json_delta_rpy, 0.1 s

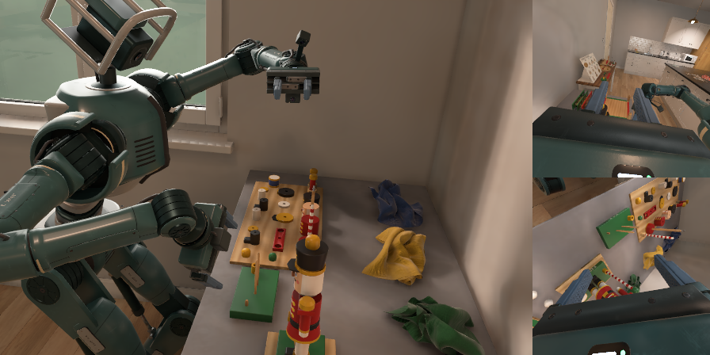R 356 -284 978, 26 63 -73, 9 74 67, 110. L 458 -128 1261, 4 -100 -3, -100 -4 -6, 46. Base. Camera 500 -1062 1501, -8 91 -41, 99 11 5

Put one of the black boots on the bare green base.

{"left": {"position": {"x": 17.0, "y": 7.9, "z": 3.2}, "rotation": {"roll": -3.6, "pitch": 9.8, "yaw": 5.0}}}
